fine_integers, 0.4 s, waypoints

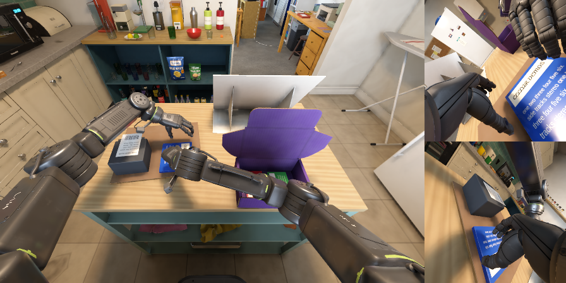R 479 142 920, 26 7 -96, 68 70 23, 48, tips 12 9 105, 17 69 106, 3 70 105, -11 70 102, -23 72 92. L 629 131 921, 12 -23 -96, 7 97 -23, 78, tips 13 6 105, 18 -85 106, 3 -84 106, -11 -85 102, -23 -82 89. Base. Head 0 47. Camera 134 1 1416, 68 0 -73, 0 -100 0
47940,14151,92015,11154,26916,2379,4798,1237,907,10453,1741,6949,10555,339,6980,10515,-1082,7043,10220,-2304,7191,9220,62941,13097,92118,846,29925,-3507,7763,1251,581,10453,1766,-8461,10573,346,-8422,10559,-1086,-8509,10239,-2280,-8195,8884,0,0,0,8,8191

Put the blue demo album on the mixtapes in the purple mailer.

48047,14028,91968,11153,26917,2374,4760,1250,915,10465,1742,6947,10555,336,6968,10567,-1083,7088,10150,-2304,7193,9219,62958,12903,91994,840,29927,-3509,7323,1251,81,10453,1766,-8261,10573,346,-8022,10559,-1086,-8109,10239,-2279,-7695,9084,-6,-2,-1,4,8190
